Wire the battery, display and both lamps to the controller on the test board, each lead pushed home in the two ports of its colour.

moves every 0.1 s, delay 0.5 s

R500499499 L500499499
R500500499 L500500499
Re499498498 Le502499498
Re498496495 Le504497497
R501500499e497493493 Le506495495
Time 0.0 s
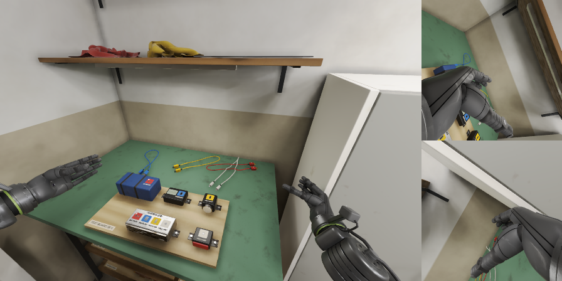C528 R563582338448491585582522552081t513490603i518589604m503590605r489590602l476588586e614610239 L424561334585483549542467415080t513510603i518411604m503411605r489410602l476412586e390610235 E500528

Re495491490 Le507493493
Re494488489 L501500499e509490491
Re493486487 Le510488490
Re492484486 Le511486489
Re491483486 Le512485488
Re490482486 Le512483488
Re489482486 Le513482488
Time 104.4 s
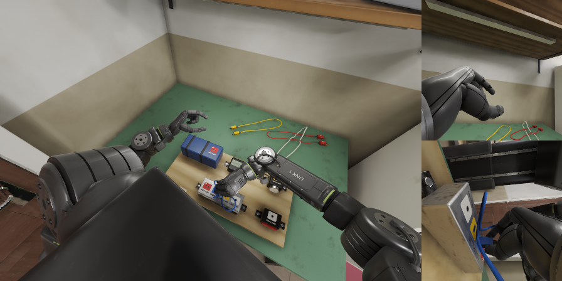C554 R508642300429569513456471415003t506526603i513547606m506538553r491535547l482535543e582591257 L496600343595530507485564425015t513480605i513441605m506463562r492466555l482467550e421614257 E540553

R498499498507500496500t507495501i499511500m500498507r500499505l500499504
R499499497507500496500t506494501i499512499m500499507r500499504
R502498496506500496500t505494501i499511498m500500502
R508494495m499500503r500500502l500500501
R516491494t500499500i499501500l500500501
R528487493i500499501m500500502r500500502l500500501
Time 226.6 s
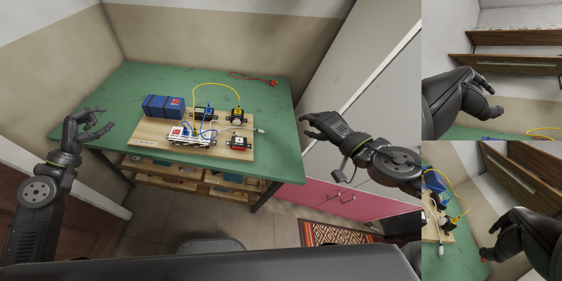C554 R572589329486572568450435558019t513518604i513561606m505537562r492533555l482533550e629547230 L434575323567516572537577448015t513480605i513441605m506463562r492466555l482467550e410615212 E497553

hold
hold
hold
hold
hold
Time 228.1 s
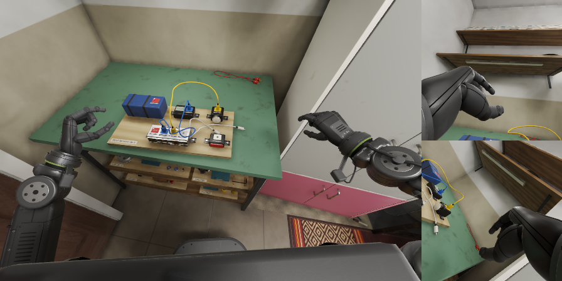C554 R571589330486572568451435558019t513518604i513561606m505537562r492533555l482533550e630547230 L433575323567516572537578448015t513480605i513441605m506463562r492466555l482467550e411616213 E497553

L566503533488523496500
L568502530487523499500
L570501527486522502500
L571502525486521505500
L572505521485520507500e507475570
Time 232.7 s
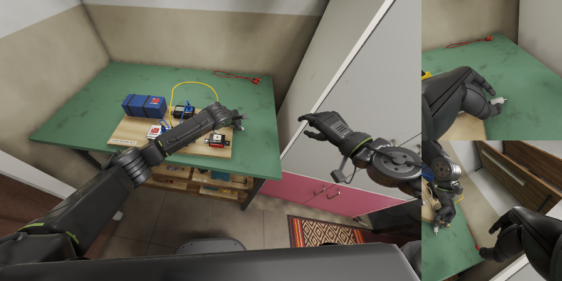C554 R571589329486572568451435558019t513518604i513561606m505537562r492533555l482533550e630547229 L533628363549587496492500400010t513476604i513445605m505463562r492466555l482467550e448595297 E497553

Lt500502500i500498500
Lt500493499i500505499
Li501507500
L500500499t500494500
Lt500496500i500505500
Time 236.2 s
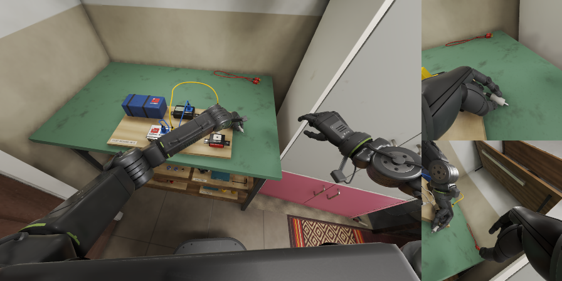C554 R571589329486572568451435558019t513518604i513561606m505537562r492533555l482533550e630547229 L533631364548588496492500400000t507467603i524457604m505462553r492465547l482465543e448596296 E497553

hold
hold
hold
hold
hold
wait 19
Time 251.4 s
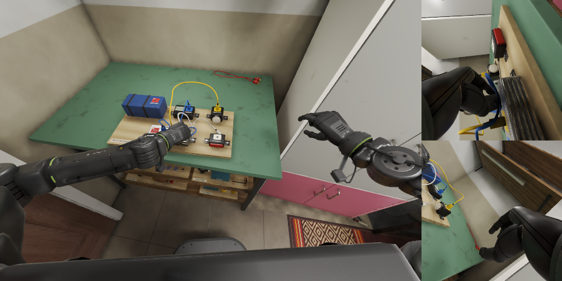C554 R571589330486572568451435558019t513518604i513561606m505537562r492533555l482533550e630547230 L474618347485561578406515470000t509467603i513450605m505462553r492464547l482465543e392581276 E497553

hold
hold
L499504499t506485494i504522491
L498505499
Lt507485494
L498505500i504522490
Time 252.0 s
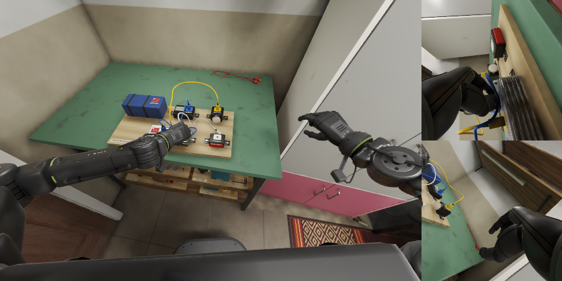C554 R571589330486572568451435558019t513518604i513561606m505537562r492533555l482533550e630547230 L474618348485561578406515470000t508466603i513450605m505462553r492463547l482465543e392581276 E497553

hold
hold
L498505500
hold
L497505500
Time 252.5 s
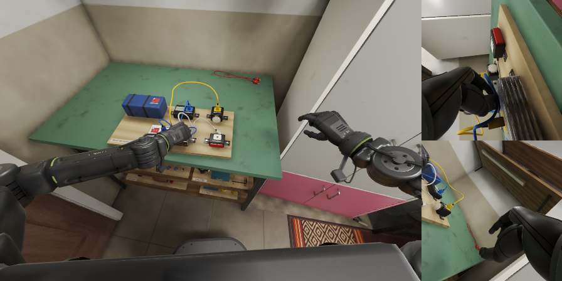C554 R571589330486572568451435558019t513518604i513561606m505537562r492533555l482533550e630547230 L474618348485560578406515470000t507466602i513450606m505462553r492463547l482465543e392581276 E497553

hold
hold
L499503500498499504500e502494507
L500502501497499507500t506491497i502515494m500500502r500501501l500500501
L501501501496499511500t505502501i500504498m500501505r500501503l501502504
L501501500495500514500t505510502i499495500m500503507r500502504
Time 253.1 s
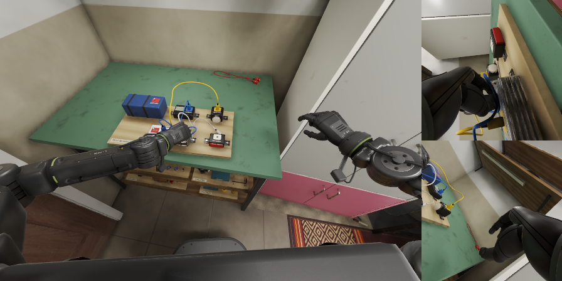C554 R571589330486572568451435558019t513518604i513561606m505537562r492533555l482533550e630547230 L474618348485560578406515470000t508466602i514451605m505462553r492463547l482465543e392581277 E497553

L502500499495500514500t505511502i499493500m500501507r500502507l501502505
L502499497495500513500t505511502i499493500r500501506l500501504
L502494493497500509500t506510502i499494501m500499503
L502486489t506508502i499495501
L503475483t505505501
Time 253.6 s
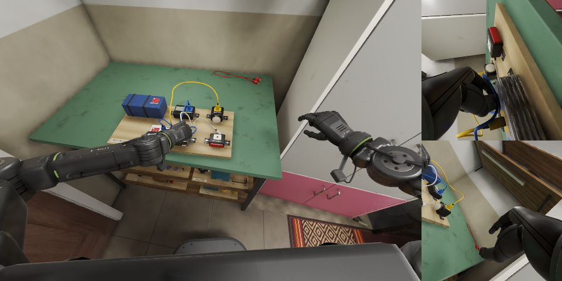C554 R571589330486572568451435558019t513518604i513561606m505537562r492533555l482533550e630547230 L475618348480561577405507469000t508467603i513451605m506463556r492465549l482466545e393579279 E497553

L504466478499500500500t500499500i500501500
L507464477494498497500t498497499
L510465480489496493500t497496499i500502499
L513468484484495491500i500502500e507479513
L517470487482494489500i500501500e509480515
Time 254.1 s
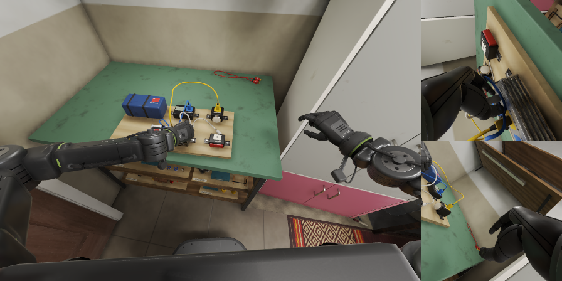C554 R571589329486572568451435558019t513518604i513561606m505537562r492533555l482533550e630547229 L475616346472561574405493469014t515480605i512443606m506463562r492466556l482467550e396575284 E497553

L522475492482494489500e515482519
L526481497482494489500
L527487501483495489500
L525491503485496491500
L517494503490497493500
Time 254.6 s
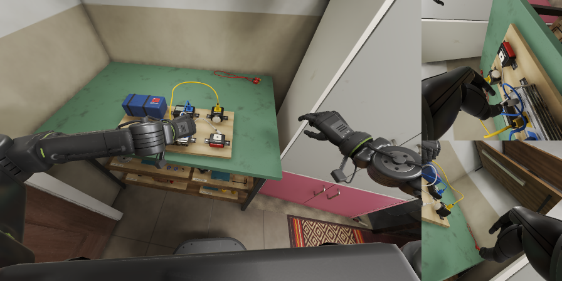C554 R571589329486572568451435558019t513518604i513561606m505537562r492533555l482533550e630547229 L479604339473571565406496466010t512477604i512444605m506463562r492466556l482467550e396569286 E497553

hold
hold
hold
hold
hold
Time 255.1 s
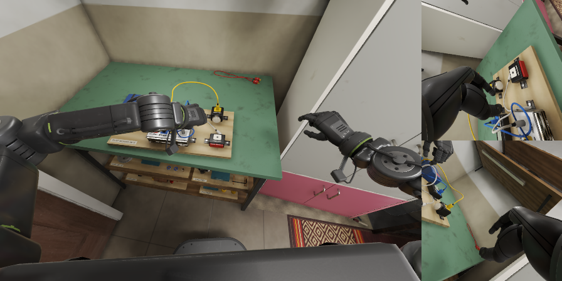C554 R571589329486572568451435558019t513518604i513561606m505537562r492533555l482533550e630547229 L489598338480587546408500460010t512476604i512445605m506463562r492466556l482467550e402565293 E497553

hold
hold
L499501499
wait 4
L506500505494498496500t500501500i500499500
L512500511488496492500
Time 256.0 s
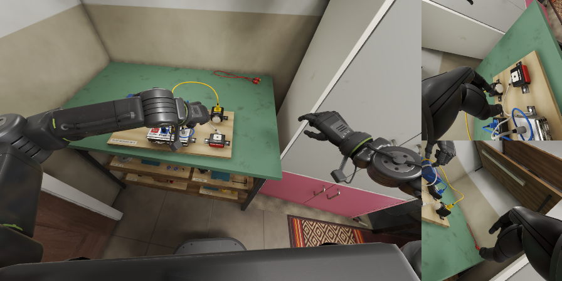C554 R571589329486572568451435558019t513518604i513561606m505537562r492533555l482533550e630547229 L490598338482589543409501459010t512476604i512445605m506463562r492466556l482467550e404565294 E497553

L517500516483494489500
L519501518481493488500
L520501518480493487500
L519501519479493486500
L519502519480492486500
L518504519480492486500
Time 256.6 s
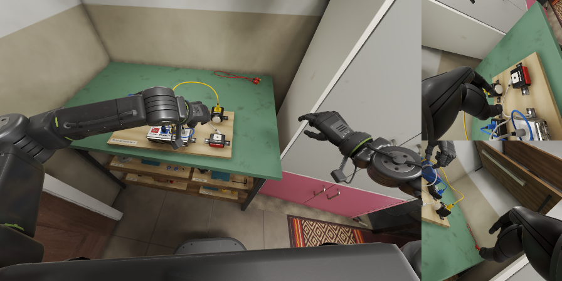C554 R571589329486572568451435558019t513518604i513561606m505537562r492533555l482533550e630547229 L492598339484591538409502458011t512477604i513444605m506463562r492466556l482467550e405565295 E497553

L518507519480492487500
L516510518480493487500
L513514517480493487500
L510518516480493486500
L507522513480492486500
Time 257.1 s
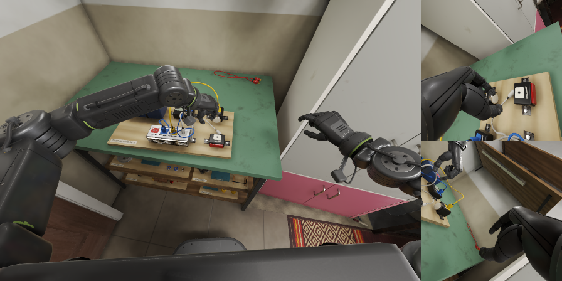C554 R571589329486572568451435558019t513518604i513561606m505537562r492533555l482533550e630547229 L500599346498599511414504448011t512477604i513444606m506463562r492466556l482467550e413567300 E497553

L504526511481493487500
L502531508484494489500
L501536506488495492500
L500536504493497495500
L499532501e507513497
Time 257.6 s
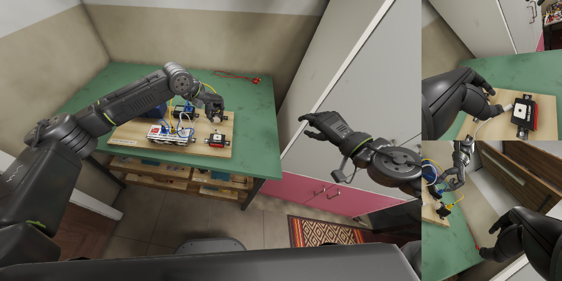C554 R571589329486572568451435558019t513518604i513561606m505537562r492533555l482533550e630547229 L507603352515598484420502439011t512477604i513444606m506463562r492466556l482467550e421572302 E497553

L499522500
hold
L499504499
hold
hold
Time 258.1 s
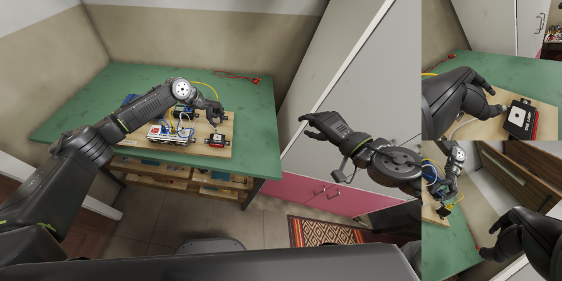C554 R571589329486572568451435558019t513518604i513561606m505537562r492533555l482533550e630547229 L509615355530589466425500433011t512477604i513444606m506463562r492466556l482467550e427581301 E497553

hold
L499505499500501500500
L500510499500503499500
L500515499500504499500
L500516499
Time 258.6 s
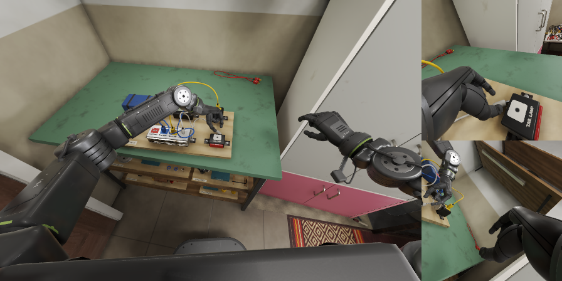C554 R571589329486572568451435558019t513518604i513561606m505537562r492533555l482533550e630547229 L509621355531589465426500433011t512477604i513444606m506463562r492466556l482467550e427582300 E497553

L499514499
L499511500500501500500
hold
hold
hold
hold
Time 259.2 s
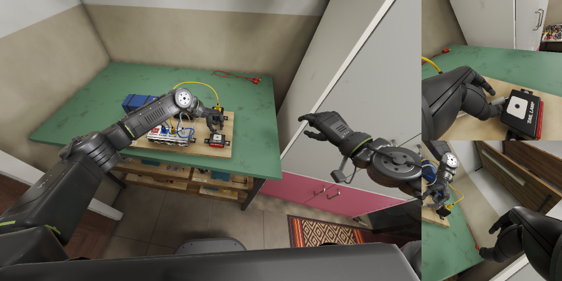C554 R571589329486572568451435558019t513518604i513561606m505537562r492533555l482533550e630547229 L509625355530588464424500435011t512477604i513444605m506463562r492466556l482467550e429584300 E497553

L500502498500504500500t500498500i500503500
L500502498500507500500t500496500i500505500
L500502498500507500500
L500502498t499496500i500506500
Lt500496500i501507499
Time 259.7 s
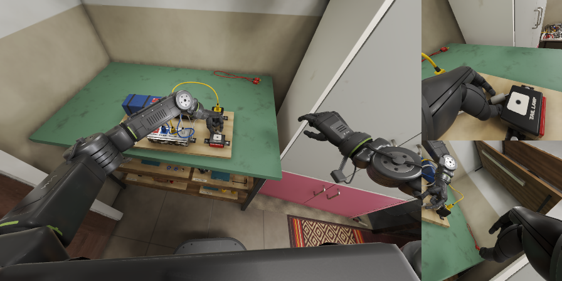C554 R571589329486572568451435558019t513518604i513561606m505537562r492533555l482533550e630547229 L509627356530588464423500436011t513478604i513444605m506463562r492466556l482467550e430585300 E497553

Li501508499
Lt500496500i501509499
Lt500498499i500504499
Lt500494498i501508497m500500498r500500498l500499500
Lt501490496i502511495m500500497l500500498
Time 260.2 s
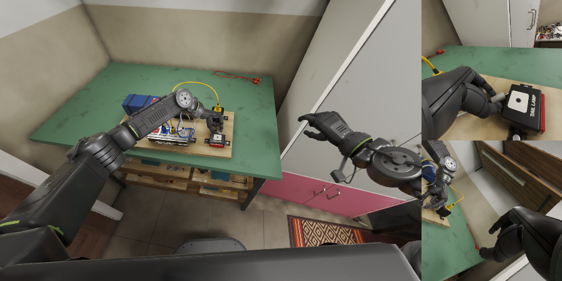C554 R571589329486572568451435558019t513518604i513561606m505537562r492533555l482533550e630547230 L509627356528588463420501440006t513474604i513446606m506463562r492466556l482468549e432585301 E497553

Lr500500497l501500498
Lm500500497l501500498
Li501509497r500500498l501499498
Lt500489497m500500497r500500498l500500498
L500501498
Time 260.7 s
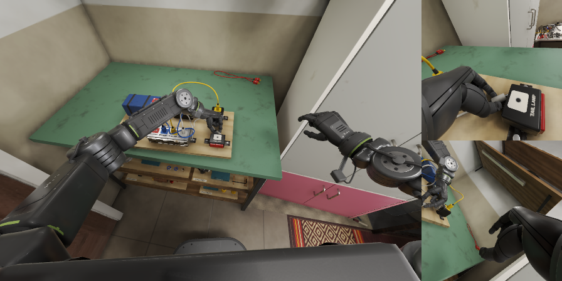C554 R571589330486572568451435558019t513518604i513561606m505537562r492533555l482533550e630547230 L509627356528588463420501441002t513472604i513451606m506463561r492466555l482467549e432585301 E497553

L500497498m500500497r500500498l500500498
L500492499
L500481499m500500498r499500498
L500471499501501500500t501492498i501507498m500500498r499500498l500499499
L499471497507503502500t501495499i501504499m500500499r500499499l500499500
L499477495514505504500m500500501l500499501
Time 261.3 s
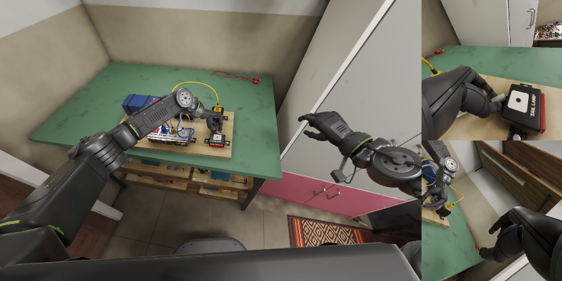C554 R571589329486572568451435558019t513518604i513561606m505537562r492533555l482533550e630547229 L509627356527588462419500441002t513472604i513452605m506463557r492466551l483467545e433585301 E497553

L499484493519507505500t501494498i501506498r500499501
L500488492522509506500t501493498i501507498e484491499
L500489491523509506500t501492498i501508498r500499500
L500490491523509507500t501491497i501509497m500500499r500499499l500500499
L499490491523509507500t501490497i501510496r500499498l500499499
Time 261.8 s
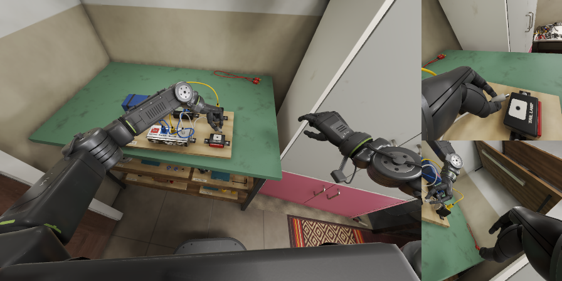C554 R571589329486572568451435558019t513518604i513561606m505537562r492533555l482533550e630547229 L509620355526590465418501443003t513472604i513451606m506463554r492466549l482466544e431582301 E497553

L499490491523509507500t501489497i501511496m500499498
L499490491523509507500l500499499
L500491491523509507500i502510497r500500499
L500491491523509507500t501490497i501509497
L500492491523509506500i502511496
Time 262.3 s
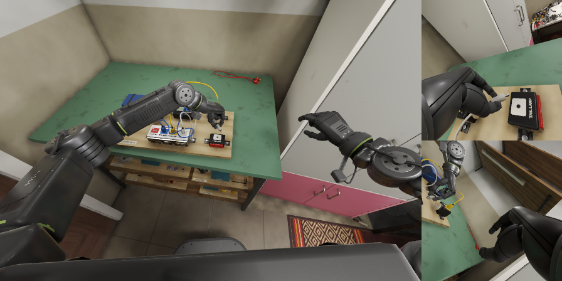C554 R571589329486572568451435558019t513518604i513561606m505537562r492533555l482533550e630547229 L509615354515598490412509454002t513472604i513451606m506463555r492464549l482466544e425579301 E497553

L499493490523509507500t501493498i501508498
L499494489523509507500t501496499i501505499m500501501r500500501l500501501
L499495488523509507500m500501502r500501502l500501502
L499498487523509507500m500501503
L499500487523509507500r500501502e491504494
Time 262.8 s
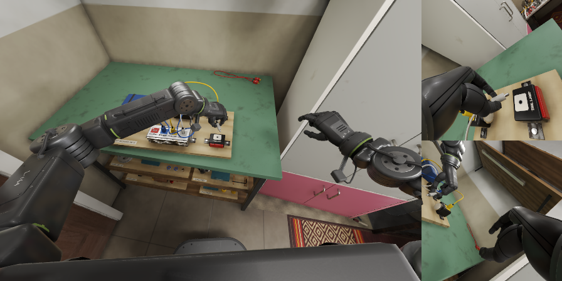C554 R571589329486572568451435558019t513518604i513561606m505537562r492533555l482533550e630547229 L509612352507598517407512466002t513471604i513451606m506462553r492464547l482465543e420577300 E497553

L499503488523508507500t499497499i500504498l501500501e492507493
L499505488523508507500t499497499i500504498e493509492
L500506490520507506500t499499501i500501501m499500506r500501506l501502505
L499504493514505504500
Lt500498501i500501501l500501504
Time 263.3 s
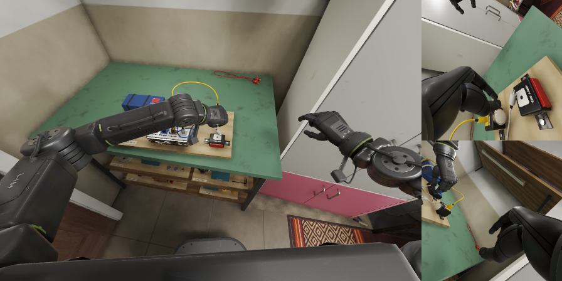C554 R571589329486572568451435558019t513518604i513561606m505537562r492533555l482533550e630547229 L508610349501588548402511483000t514468604i514455605m506463556r492465549l482466545e416577298 E497553

Lt500496500m500500502
Lt500498499i501504499
Lt500493497i501509497m500500499r500500499l500500499
Ri500498500 Lt500496498i501507498m500500497r500500498
R493501503498502503500t500501500 L499498500496497497500t500498499i500502499m500500498
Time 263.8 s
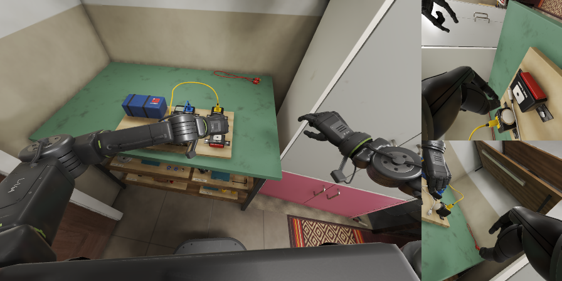C554 R571589329486572568451435558019t513518604i513561606m505537562r492533555l482533550e630547229 L508612346500572569400506495000t513468604i514456606m505463561r492466555l483468549e413581295 E497553

R485504509495505507500t501507499i501492499m500500499r500500499l500500499 L498496502490494493500t500505500i499492501m500501500
R477506515492508511500t500503500i500498500m499500500r500500501l500499500 L497494504485491490500t500512500i498484501m500500502r500500501l500500501
R473509518490510514500t500504499i500495499r499500500l500499500 L497493506483489488500t500512500i498481501
R472509519489510514500t499499500i499502500m500500501r500500501l500500501 L497492506482488488500
R472510519489510514500 L497492506481488488500i500493499
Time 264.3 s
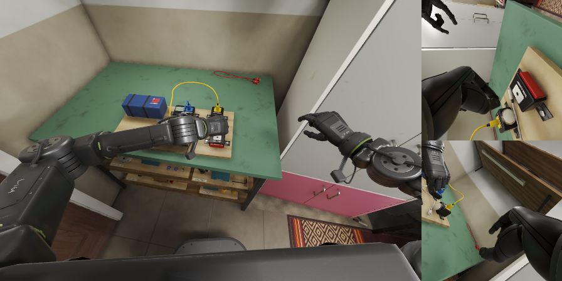C554 R571589329486572568451435558018t513518604i513560606m505537562r492533555l482533550e630547229 L508612346501571570400506495000t512467604i514459605m505463560r492466555l482467549e413581295 E497553

R471509518489510514500 L497492505481488488500
R471509518489511515500 L496493506481488487500
R471509518489511515500 L496493506481487487500
R471509519489510515500 L496494506481487487500
R471510519490510514500 L496494506481488487500
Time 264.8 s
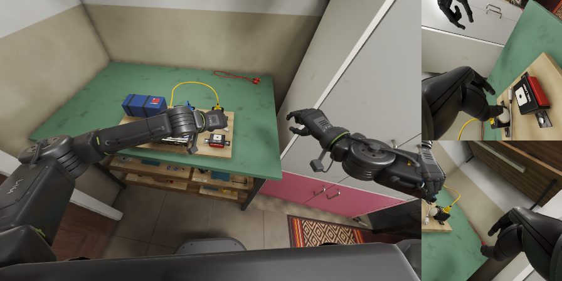C554 R564592335482576563466435568011t513522604i513555605m505537562r491533555l482532550e631551241 L508610347502582557403515482014t512479604i513442606m505463562r492466555l482467550e413581295 E497553

R471510519490510514500 L496494507482488487500
R471510518490511514500 L496495507482488487500
R471510517489511515500 L497495508481488488500
R471512516489510515500 L497496507481488488500
R471513515489510515500 L497497508481488488500
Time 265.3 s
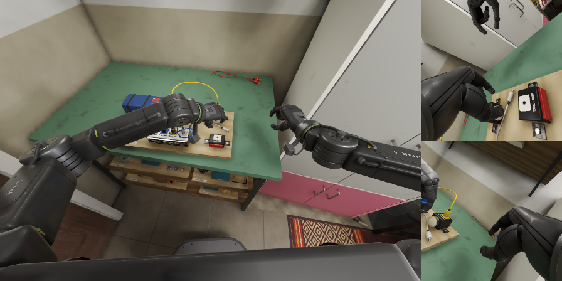C554 R552597343473581553490443582013t512521604i512558605m505537563r492533556l482533550e628559258 L507608349510594533412524460016t512481604i513440605m505463562r492466555l482467550e414581295 E497553

R471515513490510514500e476518532 L497499508481487487500
R471516512490511514500e475517531 L498500508481487487500
R471518510490511514500 L498502507481487487500
R472519509489510515500 L498503507482488487500
R473521507489510515500 L499503507482488488500
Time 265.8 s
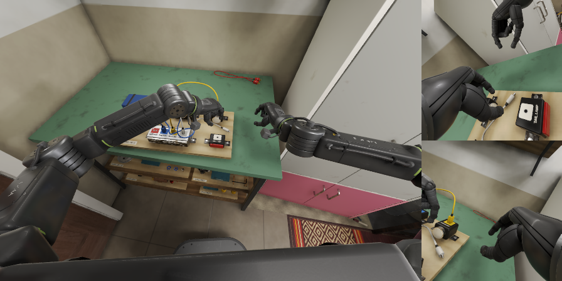C554 R541601350464582545512456589013t512521604i512558605m505537563r492533556l482533550e621567273 L506607352523597511424525440016t512481604i513440605m505463562r492466555l482467550e415582295 E497553

R474522507489510515500 L499504507482488488500
R477524506490510514500 L499504507481488488500
R480525506490510514500 L499504507481488487500
R484525505491509513500 L499504506481488487500
R489524504492508511500 L499505506482487487500e503506498
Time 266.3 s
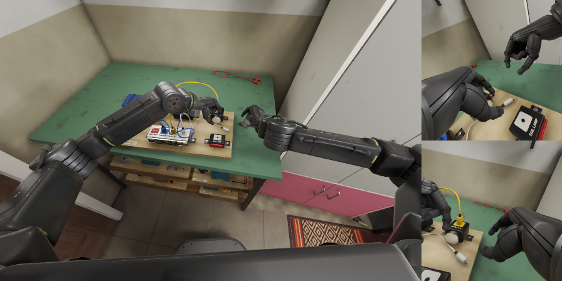C554 R529608354454580539532473591013t512521604i512558605m505537563r492533556l482533550e612574284 L506607354539592492440519423016t512481604i513440605m505463562r492466555l482467550e416585294 E497553

R493518502494506508500 L499503504486490490500e502504499
L499502502491494494500
R498504499
hold
R500500499
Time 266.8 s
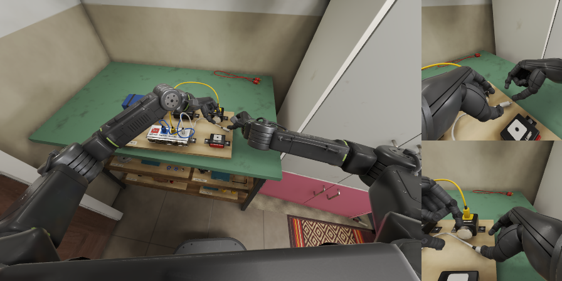C554 R521617357444575535546493588013t512521604i512558605m505537563r492533556l482533550e604582289 L507608357556580478455506411016t512481604i513440605m505463562r492466555l482467550e418588294 E497553

hold
hold
hold
hold
L501499499
hold
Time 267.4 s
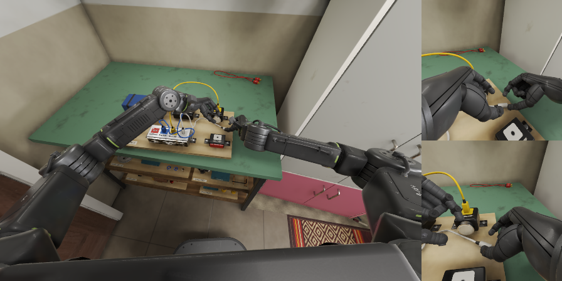C554 R520621357441573535550500586013t512521604i512558605m505537563r492533556l482533550e602585289 L506609358563573474462500408016t512481604i513440605m505463562r492466555l482467550e419589293 E497553

hold
L500499498
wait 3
R499505499500503500500t500502500i500498500
R499510498500506501500t501504500i501496500m500500499r500500499l500500499
R499514498500507501500t500501500i500499500r499500500e492509501
R499515498500506501500t500503500i500496499e492508501
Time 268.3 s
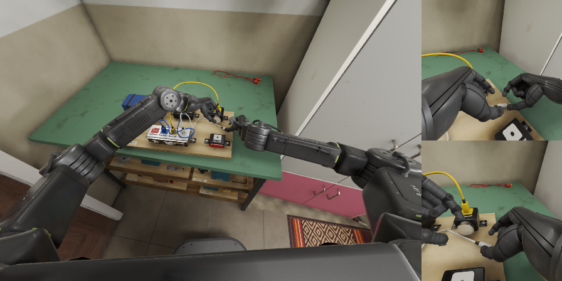C554 R520621357441573535550500586013t512521604i512558605m505537563r492533556l482533550e602585289 L507609358563573474462500408016t512481604i513440605m505463562r492466555l482467550e419589293 E497553

R499513498500504500500t501509498i501490497m500500498r500501498l500500498
R500510499t500501500i500498500m500500501r500501500l501500500
Rt500497501i500504501m500500501
Ri499507502r500500501l500500501
hold
